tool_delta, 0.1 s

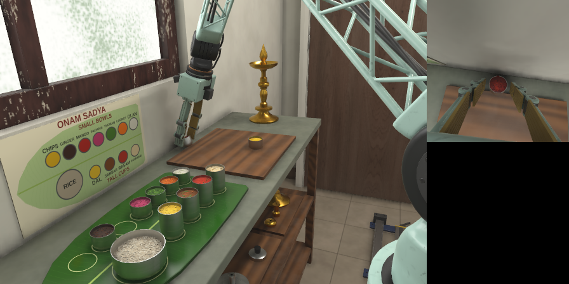R -124 408 1199, -27 95 14, 45 0 89, 73. Base. Camera 456, -2 34 94, 100 5 0

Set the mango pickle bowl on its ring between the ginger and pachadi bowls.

R500499503500500500492 B500500500
